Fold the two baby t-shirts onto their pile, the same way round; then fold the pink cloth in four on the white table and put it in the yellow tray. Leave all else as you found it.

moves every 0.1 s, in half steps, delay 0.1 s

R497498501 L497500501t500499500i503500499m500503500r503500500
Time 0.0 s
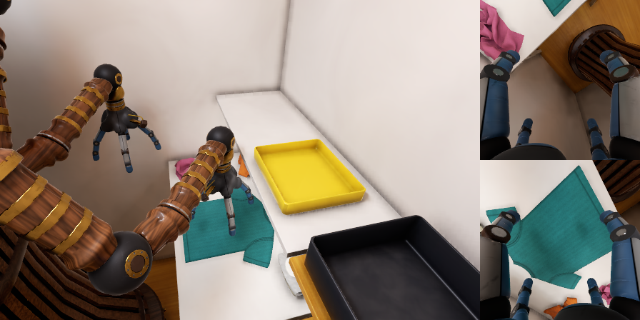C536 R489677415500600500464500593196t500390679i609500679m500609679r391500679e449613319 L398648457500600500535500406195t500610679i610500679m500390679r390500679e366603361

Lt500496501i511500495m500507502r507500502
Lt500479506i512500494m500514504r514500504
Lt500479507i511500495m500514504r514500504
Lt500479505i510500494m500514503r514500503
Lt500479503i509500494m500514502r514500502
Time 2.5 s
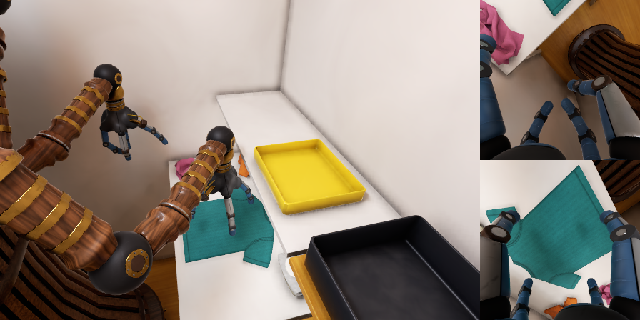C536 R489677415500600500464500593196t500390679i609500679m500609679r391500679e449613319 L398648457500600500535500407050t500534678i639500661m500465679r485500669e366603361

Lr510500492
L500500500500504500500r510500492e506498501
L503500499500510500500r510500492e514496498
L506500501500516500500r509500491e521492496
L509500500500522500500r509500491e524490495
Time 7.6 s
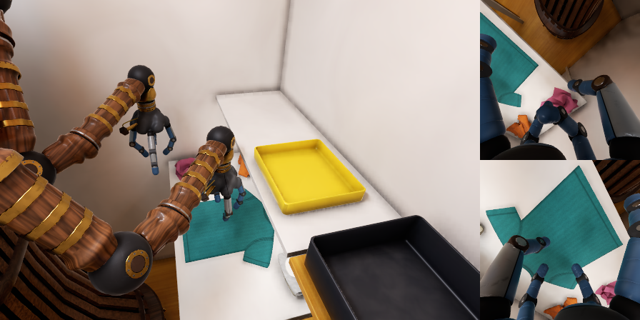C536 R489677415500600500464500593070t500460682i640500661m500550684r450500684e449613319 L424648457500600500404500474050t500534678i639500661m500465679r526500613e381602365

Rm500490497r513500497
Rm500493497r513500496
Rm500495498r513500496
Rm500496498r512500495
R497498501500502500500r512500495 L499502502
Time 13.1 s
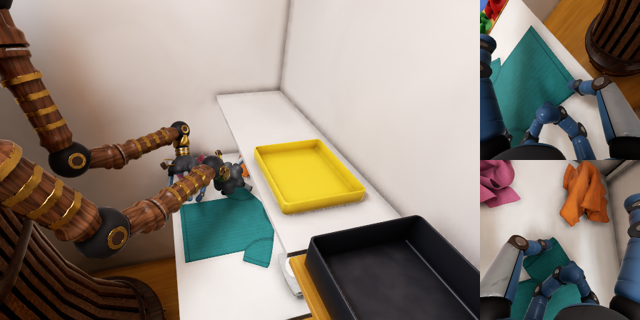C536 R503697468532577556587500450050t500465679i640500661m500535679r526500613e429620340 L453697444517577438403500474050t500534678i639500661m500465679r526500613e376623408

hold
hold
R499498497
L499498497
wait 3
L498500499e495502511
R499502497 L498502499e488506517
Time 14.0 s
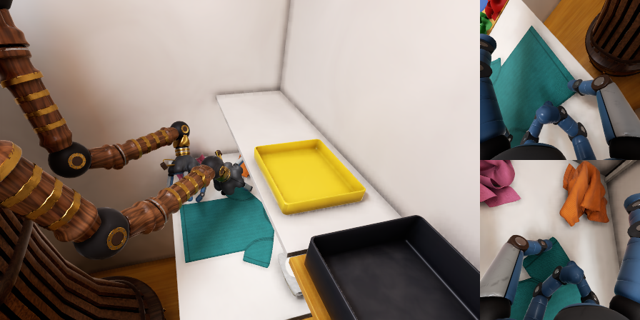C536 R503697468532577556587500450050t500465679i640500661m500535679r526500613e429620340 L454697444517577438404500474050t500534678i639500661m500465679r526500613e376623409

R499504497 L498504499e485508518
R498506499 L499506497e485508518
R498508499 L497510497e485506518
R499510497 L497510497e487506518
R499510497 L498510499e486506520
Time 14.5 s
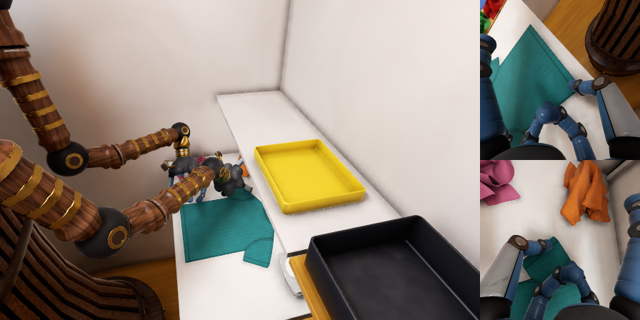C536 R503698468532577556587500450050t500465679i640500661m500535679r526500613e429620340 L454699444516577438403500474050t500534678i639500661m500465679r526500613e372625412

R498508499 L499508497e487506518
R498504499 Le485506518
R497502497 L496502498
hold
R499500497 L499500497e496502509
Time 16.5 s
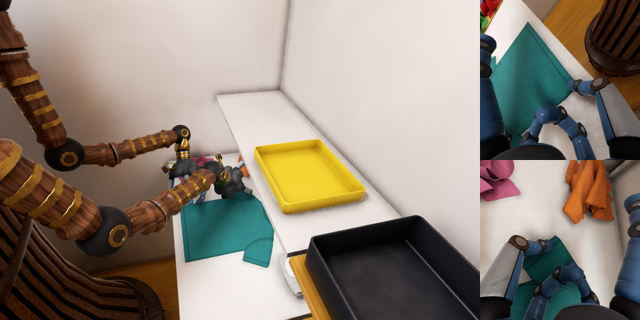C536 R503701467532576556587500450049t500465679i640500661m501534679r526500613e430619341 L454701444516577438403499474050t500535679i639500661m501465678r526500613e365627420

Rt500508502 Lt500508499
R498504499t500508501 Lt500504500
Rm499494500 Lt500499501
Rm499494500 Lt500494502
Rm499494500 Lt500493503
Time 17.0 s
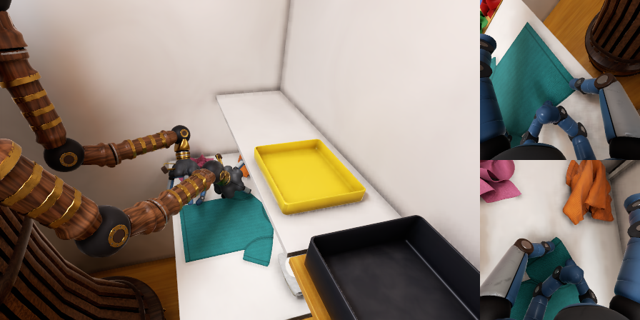C536 R503701468532576556587501451036t500472680i640500661m501527680r526500613e430619341 L453701443516577438403499474052t500538678i639500661m501466678r526500613e365627420

Rm499494500 Lt500493502
Rm499494500 Lt500493501
Rt500501500m499494500 Lt500494499
Rt500503501m499494500 Lt500497497
Rt500504500m499494499 Lt500505498
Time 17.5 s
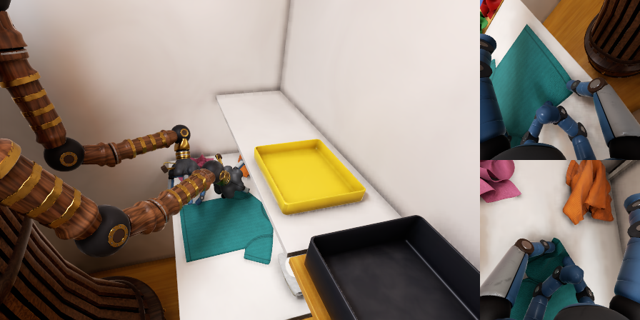C536 R503701468532576556587500450025t500474680i640500661m501518680r526500613e430619341 L453701443516576437403498474046t500531680i639500661m500466678r526500613e365627420

Rm499494499 Lt500507498
Rm499492498 Lt500507498
Rm499493497 Lt500509499
Rm499495498 Lt500505501
Lt500499503
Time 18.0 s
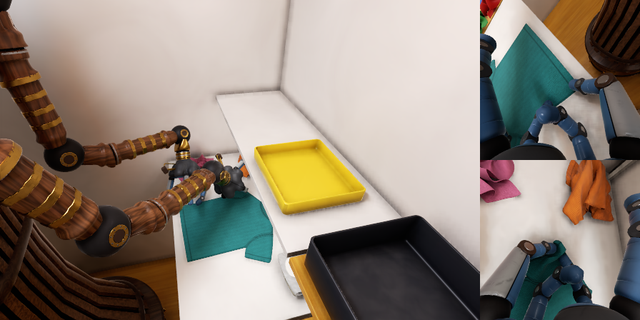C536 R503701468532576557587501451013t500477680i640500661m500509678r526500613e430620341 L454702444517577438404500474052t500539676i639500661m502467678r526500613e365627420

Lt500497503
R500504496 Lt500494503
R500500496 L501500498t500493502e491502509
R499498497t500502501 Lt500492501e490502513
Lt500495499
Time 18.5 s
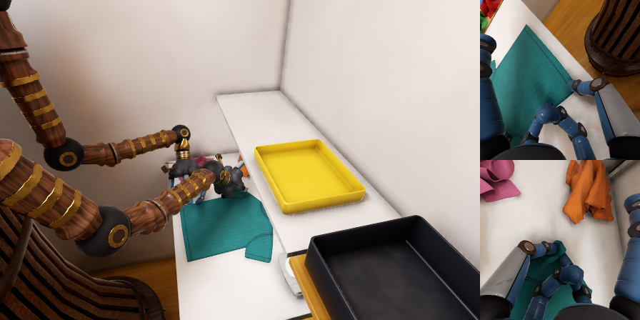C536 R503701467532576556587500450011t500477680i640500661m500508678r526500613e430620341 L453701444516577438403499474047t500532681i639500661m500466678r526500613e364628421

Rt500502500 Lt500499498
Lt500507498
Lt500507498
Lt500507500
R499500497t500511498m500497498 Lt500502501
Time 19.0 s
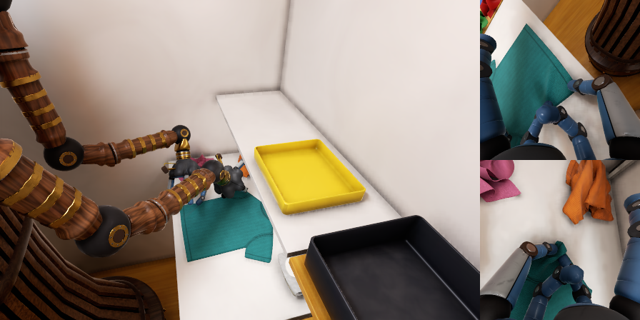C536 R503701467532576556587500450009t500479680i640500661m500508677r526500613e430619341 L454701444516577438403499474049t500535678i639500661m501466678r526500613e364628421

Rt500512497 Lt500500501
Rt500513496 Lt500499501
Rt500510495
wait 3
Rt500508496
hold
Lt500500501
hold
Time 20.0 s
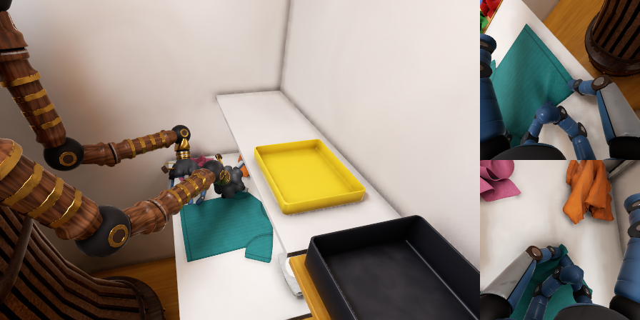C536 R503701467532577556587500450002t500489679i640500661m500511678r526500613e430619341 L453701444516577438403499474049t500534679i639500661m501466678r526500613e364628421

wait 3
Lt500501500
Lt500501499
hold
Lt500496500m499506501
Lt500491501
Lt500491501
Lt500490500m499506501
Lt500490499m499506500
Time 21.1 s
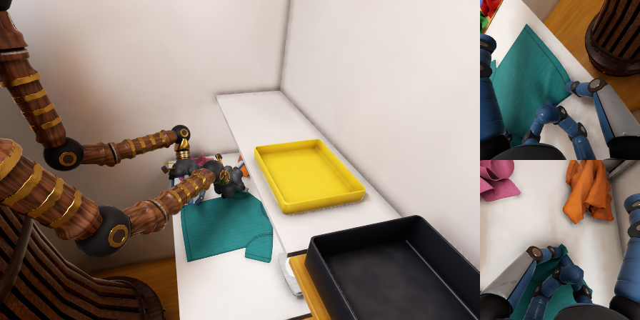C536 R503701467532577556587500450002t500489679i640500661m500511679r526500613e430619341 L454701444516577438403500474036t500527679i639500661m501471679r526500613e364628421

Lt500490499m499506500
Lt500491499m498506500
Lt500493501m498506500
Lt500490498m498506500
Lt500491497m498506500
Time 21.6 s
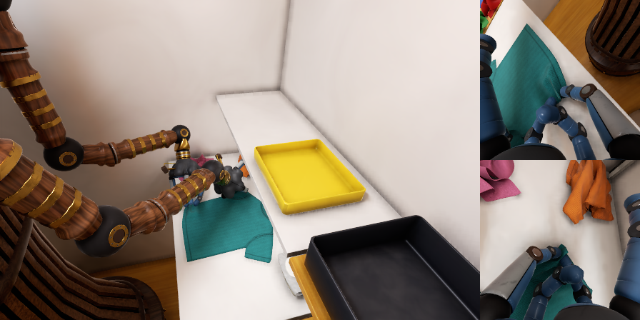C536 R503701467532577556587500450002t500489679i640500661m500511679r526500613e430619341 L454701444517577438403500474016t500513679i639500661m502478680r526500613e364627421

Lt500492496m498506500
Lt500496497m497506499
Lm494507499
Lm492508497
hold
hold
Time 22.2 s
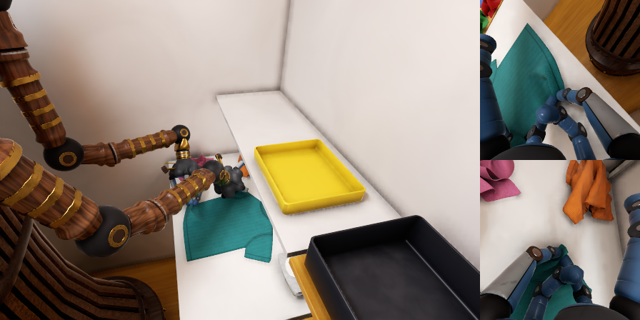C536 R503701467532577556587500450002t500489679i640500661m500511679r526500613e430619341 L454701444517577438404500474001t500505675i639500661m502484681r526500613e364627421

L495502496
R498494499 L495498496502500501500
R499488497 L495494496505500502500e491502505
R500480496 L498488495507500503500m494507497e488502503
R501472494 L499482493509500504500m495507497e492502494
R502466490 L500476489514500504500
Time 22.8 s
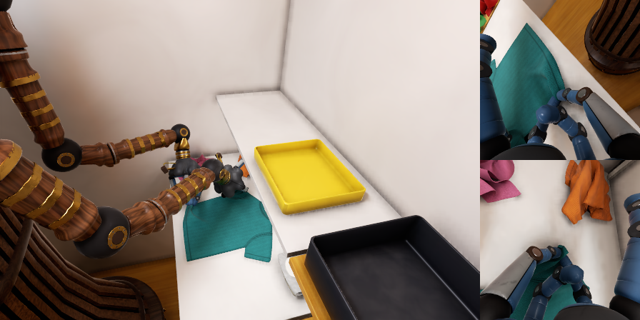C536 R503698467532577556587500450002t500490679i640500661m500511679r526500613e429620340 L454699443516579441404500474000t500505675i639500661m496485681r526500613e362628419

R504464486 L501474487515500505500
R506464483 L501476483515502505500
R506468476 L501478483515502505500
R508472473 L502478481514500504500
R508472473 L502480481514500504500
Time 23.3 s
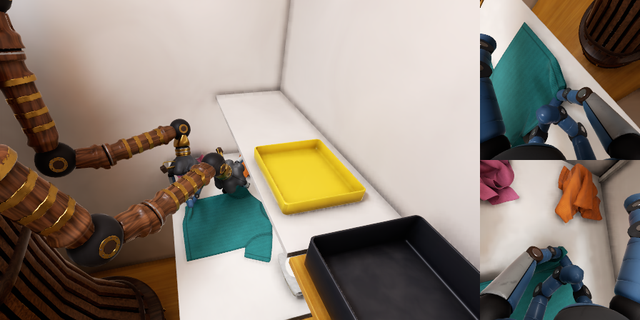C536 R505689462532576556587500450002t500490679i640500661m500511679r526500613e425622335 L454694440513587452403500474000t500505675i639500661m494486681r526500613e362626410

R509476471 L504484477514500504500
R508480468 L504486476515500505500
R511482466 L503488475515500505500
R509486465 L503490475514500504500
R512490464 L504492476514500504500e498494479
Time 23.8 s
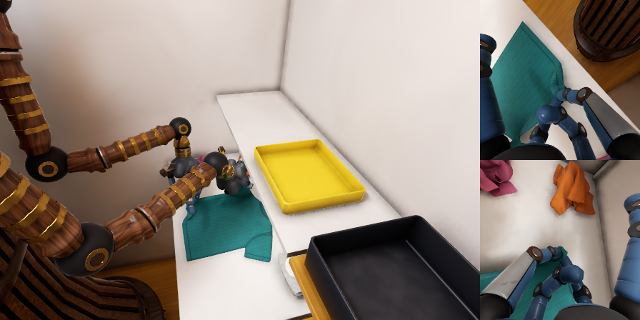C536 R508684454532576556587500450002t500490679i640500661m500511679r526500613e421624331 L456690435509593465404500474000t500505675i639500661m494486681r526500613e360625404

R512492464 L504492476514500504500e500494480
R510496463 L503496475514500504500e499494478
R509498465 L503498475512500503500e503492475
R509498469 L504498477512500503500e502494481
R507502475 L504498482510500502500e498496490
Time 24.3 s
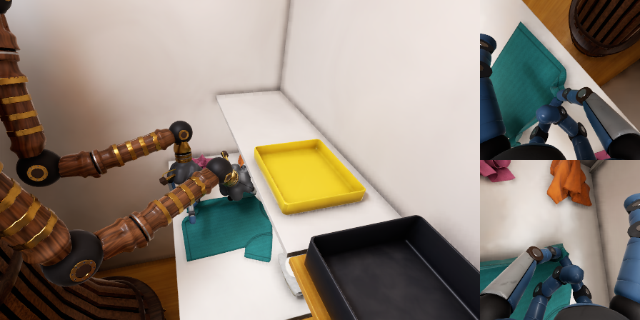C536 R511682444532576556587500451002t500490679i640500661m499511679r526500613e417626328 L457689429506597476404500473000t500505675i639500661m494486681r526500613e360623397

R505502480 L501500487508500501500e498500495
R502500486 L500500491
R501500492
hold
L497500501
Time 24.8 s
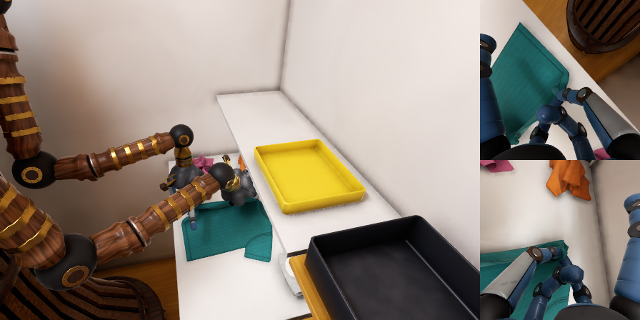C536 R512683440532576556587500450002t500490679i640500661m499511679r526500613e416626327 L458689426505598481404500473000t500505675i639500661m494486681r526500613e360623396

hold
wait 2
R497498501 L497500501502500501500
hold
R497498501
hold
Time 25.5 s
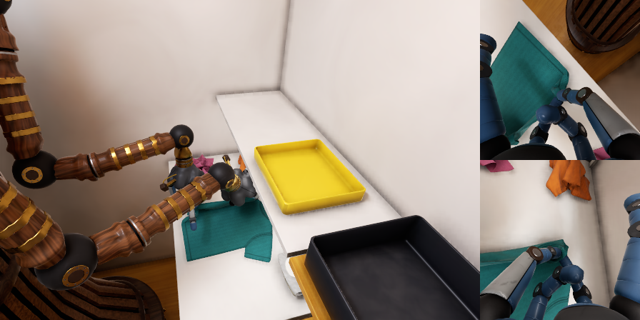C536 R512683440532577556587500450002t500490679i640500661m499511679r526500613e416626327 L458689427505598481404500473000t500505675i639500661m494486680r526500613e360623396

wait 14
R500498496 L497498497
R501500487 L497498492
R504502482 L499500488503500499500
R504504477 L499502487504500500500
R506508472 L502504481506500501500
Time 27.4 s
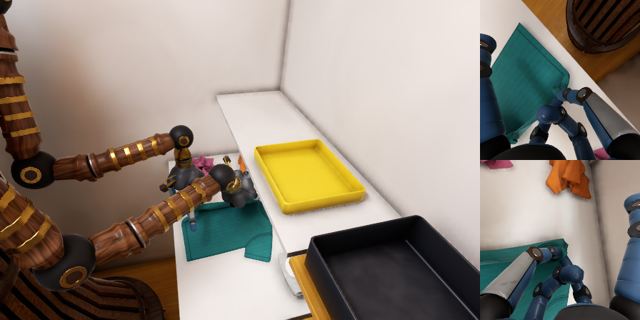C536 R513683437532576556587500450002t500490679i640500661m499511679r526500613e414627326 L458690425505598482404500473000t500505675i639500661m494486681r526500613e359623394

R508512467 L501506478508500501500
R510518467 L501510478512502503500
R509522471 L503512479514500504500
R508524473 L502514481514500504500
R507526475 L501516483514500504500
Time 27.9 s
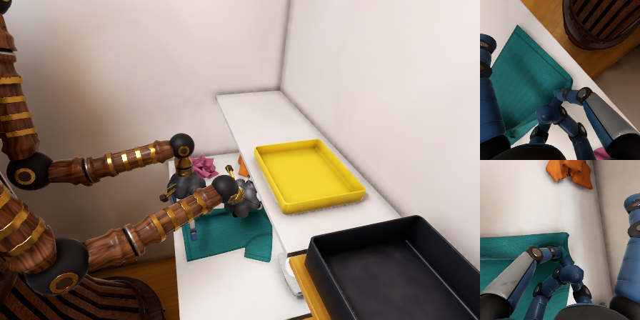C536 R516688429532576556587500450002t500490679i640500661m499511679r526500613e412627325 L459692420502600492404500474000t500505675i639500661m494486681r526500613e358622393

R505530480 L500518485514500504500
R502532486 L501518487514500504500
R502528490 L499516493513500501500
R501524492 L498514495511500500500
R500518496 L499510497508500501500
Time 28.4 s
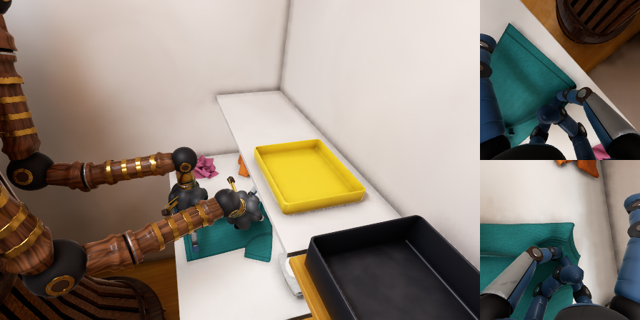C536 R517697425532576556587500450002t500490679i640500661m499511679r526500613e411627324 L459697417499600505403500474000t500505675i639500661m494486681r526500613e358622393

R498512499 L498508499505500502500
R498506499
hold
hold
hold
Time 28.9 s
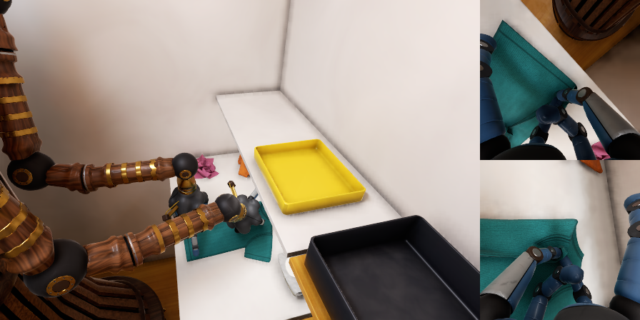C536 R517699424532576556587500450002t500490679i640500661m499511679r526500613e412627324 L459699417498600508403500474000t500505675i639500661m494486680r526500613e358622393

R499498502 Lt500510503m505494501
Lm506494501
Lt500510503
Lt500510502m502494501
Lt500510502m501494501
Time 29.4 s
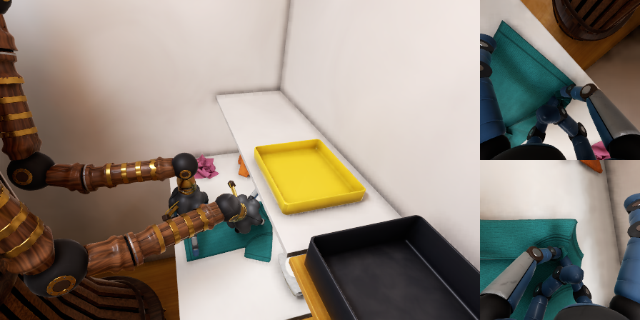C536 R518699424532576556587500450002t500490679i640500661m499511679r526500613e412627324 L459699417498600508403500474015t500515678i639500661m499481681r526500613e358622393

Lt500510501m501494500
Lt500510501m501494500
Lt500510501m500494500
Lt500509500m500494500
Lt500505499m500494500
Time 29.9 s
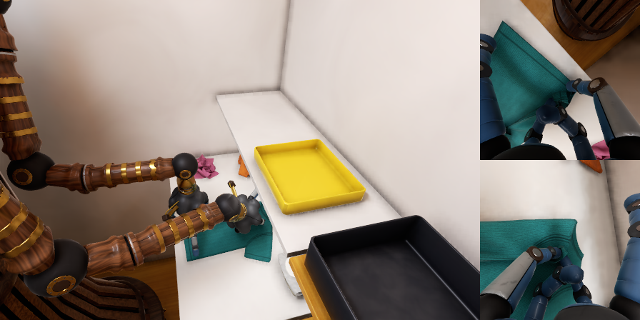C536 R518699424532576556587500450002t500490679i640500661m499511679r526500613e412627324 L459699417498600508404500474041t500533680i639500661m500473681r526500613e358622393

Lt500501498m500494500
Lt500497497m500494500
Lt500500499m500494500
Rt500490502m501506501 Lt500501501m500497499
hold
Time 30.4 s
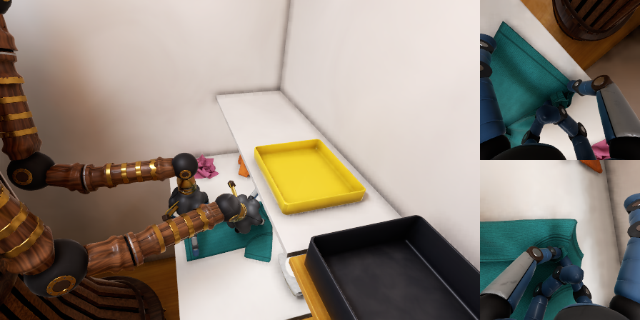C536 R518699424532576556587500450003t500489678i640500661m500512679r526500613e412627324 L459699417498600508403500474050t500534678i639500661m500465680r526500613e358622393

Rt500490502 Lm500500499
Rt500490502m500506501 Lm500500499
Rt500490501m500506500
Rt500490501m500506500
Rt500490501m500506500
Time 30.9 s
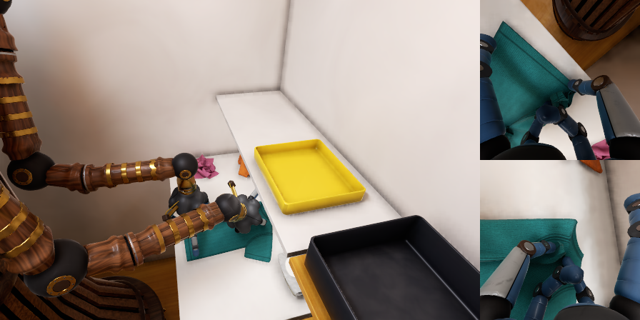C536 R518699424532576556587500450030t500472681i640500661m500521680r526500613e412627324 L459699417498600508403500474050t500535679i639500661m500465679r526500613e358622393

Rt500490500m500506500
Rm500506500
Rt500498499m500506500
Rt500503498m500506500
Rt500503498m500506500
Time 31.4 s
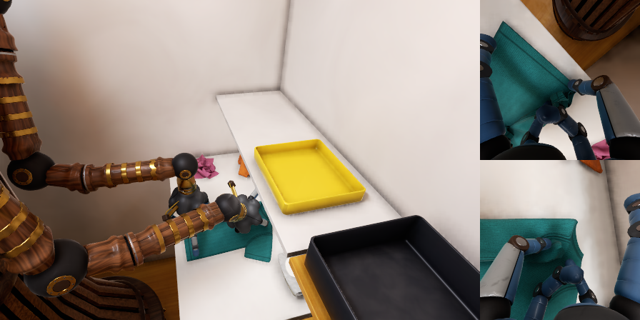C536 R518699424532576556587500450046t500463681i640500661m500529680r526500613e412627324 L459699417498600508403500474050t500535679i639500661m500465679r526500613e358622393

Rt500501499
Rm500503499
R498496499 L498496499
R497484497 L497486501498500499500
R496472494 L497474501495500498500
R496456489 L497460503491500496500
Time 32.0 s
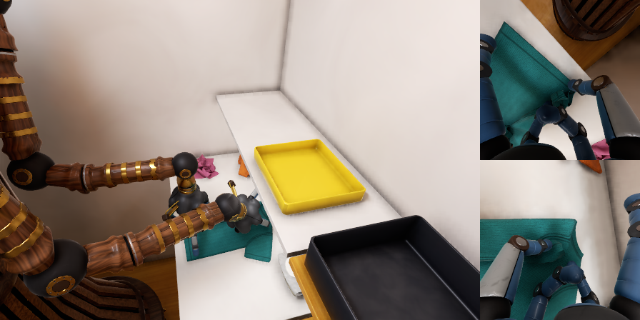C536 R517697424532577556587500450050t500465679i640500661m500534678r526500613e410627324 L460697417498600507404500474050t500535679i639500661m500465679r526500613e358622393

R496448480 L496448505488498497500
R491454465500498500500 L498444504480494495500e513490482
R485468451500494500500 L501450507475488493500
R483478444500490500500 L505460509475482491500
R480486447500486500500 L507470510479476493500
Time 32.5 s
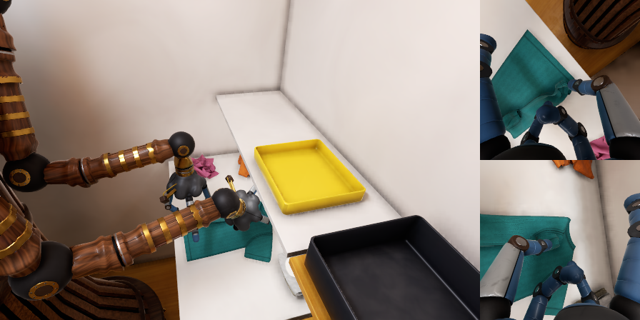C536 R516687416531576557588500452050t500465679i640500661m500535678r526500613e404628323 L460685417503600492405500469050t500535679i639500661m500465679r526500613e359621389

R479490449500486500500 L507478508481474494500
R476492452499484502500 L507482508482472492500
R473494453499482502500 L507484508483472490500
R473494453500482500500 L507484508485472489500
R468498455500480500500 L507484508485474489500
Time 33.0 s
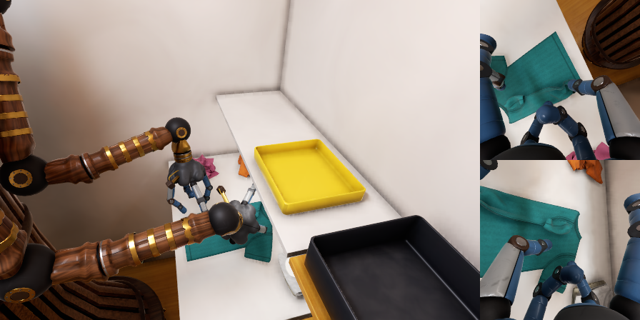C536 R510684402523576560594500465050t500465679i640500661m500535678r526500613e396629322 L463679419515596476415500447050t500535679i639500661m500465679r526500613e363617382

R463498455499478502500 L507484510484474486500
R458502457499474502500 L508486510485474484500
R454502457499470502500 L508486510487474485500e513478466
R451502458499468502500 L508488510487476485500e515478467
R449504462499466502500 L508488510489478486500
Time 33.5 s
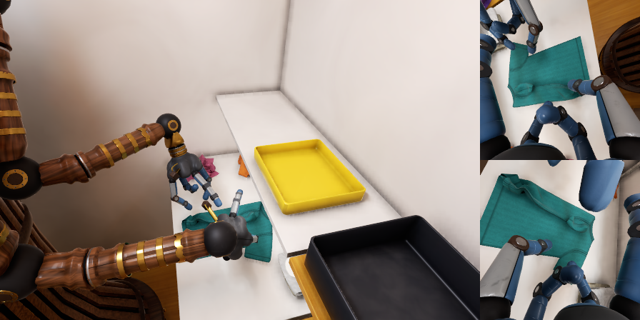C536 R498684389507576564599499489050t500465679i640500661m500535678r526500613e390629322 L467674421535588468433500426050t500535679i639500661m500465679r526500613e366610371

R449506466499466502500 L508490510491480487500
R452506470499466502500 L508492510491480487500
R456506476499470502500 L507494510494484489500
R464506482499474502500 L503496508495488491500
R473506488499480502500 L502496505496492494500
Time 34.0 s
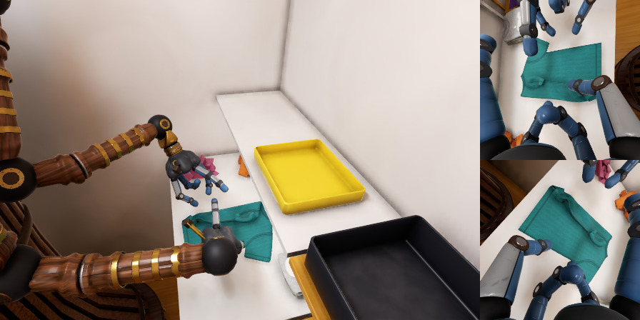C536 R485686380489576564598499518050t500465679i640500661m500535678r526500613e389629322 L470672424550581469447500415050t500535679i639500661m500465679r526500613e368607366

R482502492499488502500 L500498504497494497500
R488500497500494500500 L499500502499496497500
hold
L497498501
hold
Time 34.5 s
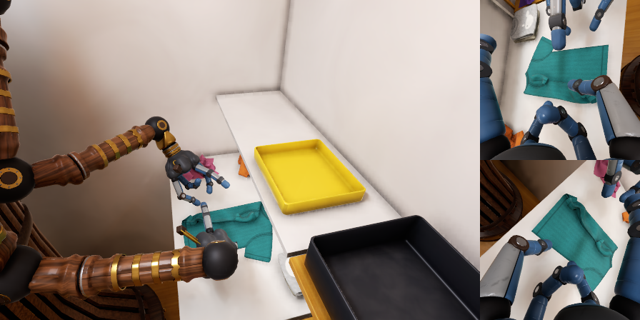C536 R481687378484576563597499526050t500465679i640500661m500535678r526500613e390629322 L471672424554579469450500413050t500535679i639500661m500465679r526500613e368606365

hold
L497500501
L492504507
R499500497 L485508513
R499500493 L479512521
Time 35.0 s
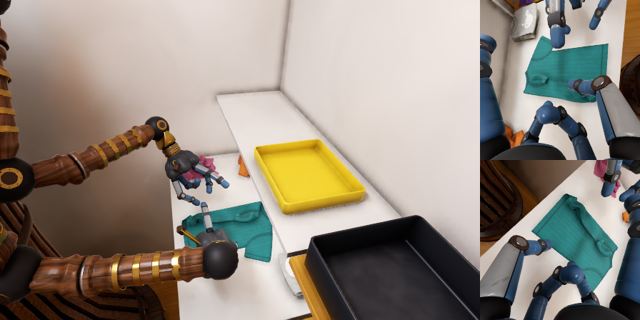C536 R482687378483576563597500526050t500465679i640500661m500535678r526500613e390629322 L470673425553579469450500413050t500535679i639500661m500465679r526500613e368606366

R499498488 L475518526
R499500482 L471528531e500510515
R500500476 L467536535e501512518
R501502470 L467540535e497516521
R500502465 L468546532e496516523
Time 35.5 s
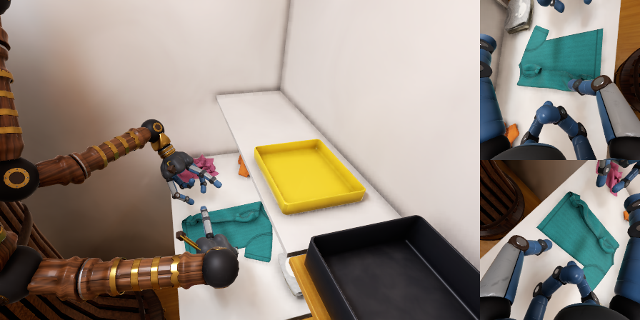C536 R482687372484576563597500526050t500465679i640500661m500535678r526500613e390629321 L462681434554579469450500413050t500535679i639500661m500465679r526500613e367610370

R498504460 L473550525e495514522
R497504457 L476552520e495512520
R499504458 L480548515e497510516
R498504462 L484540510e499508513
R496504470 L491530505
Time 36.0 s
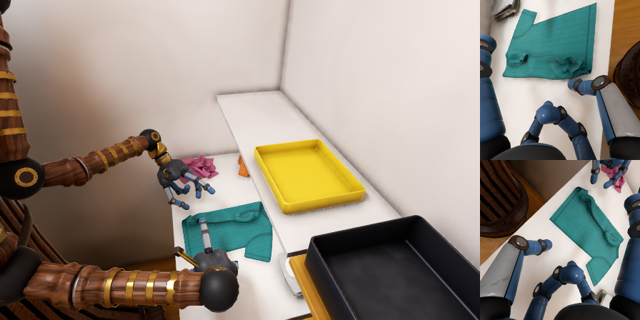C536 R482688362484576563597499526050t500465679i640500661m500535678r526500613e390629321 L457693438554578469450500413050t500535679i639500661m500465679r526500613e366612375

R496502479 L494522504
R496500489 L495510502
R497500497
hold
hold
L500500496
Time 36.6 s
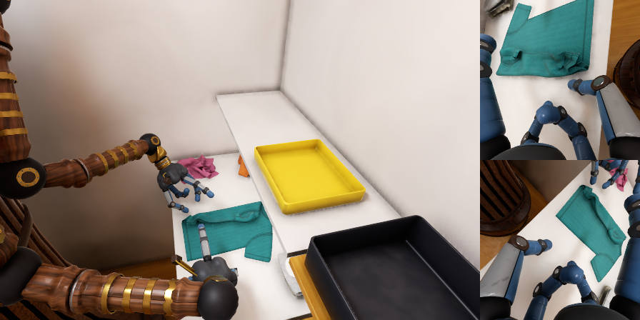C536 R482689358483576563597500526050t500465679i640500661m500535678r526500613e390629321 L456697439554579469450500413050t500535679i639500661m500465679r526500613e365613376

L501500492
L502500486
L502502481
L503502475
L505502469
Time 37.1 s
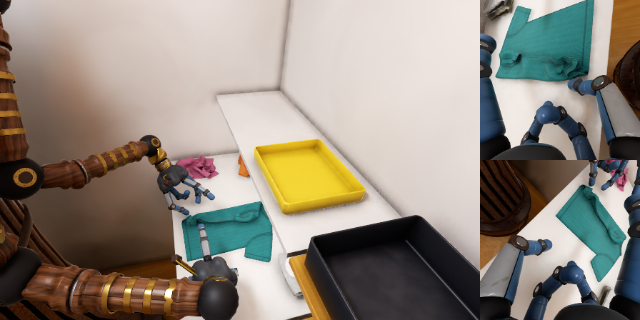C536 R482689358483576562597500526050t500465679i640500661m500535678r526500613e390629321 L457698435553579469450500413050t500535679i639500661m500465679r526500613e365612373

L506502468e503486479
L505502469
L503500469
L503502469
L505502469
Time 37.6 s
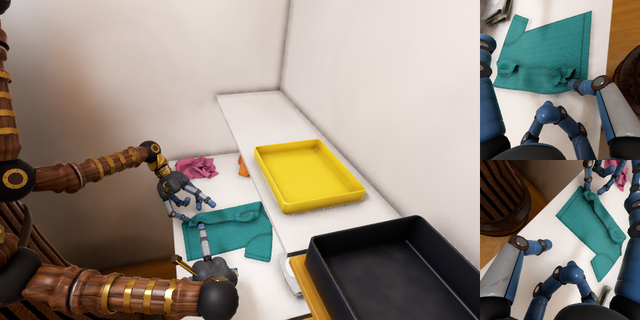C536 R482689358483576563597500526050t500465679i640500661m500535678r526500613e390629321 L459699426553579469450500413050t500535679i639500661m500465679r526500613e364608368

L504502467
L503500469e500486480
L502500470e502486481
L503500469e499486482
L503502469e497488483
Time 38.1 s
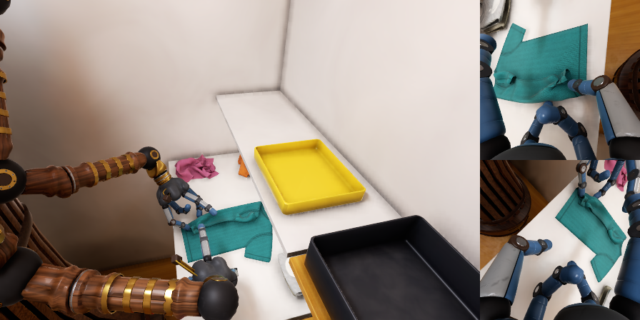C536 R482689358483576563597500526050t500465679i640500661m500535678r526500613e390629321 L460699418553579469450500413050t500535679i639500661m500465679r526500613e363606364

L503502469e498488484
L503500469
L503498469
L503500469
L504500467
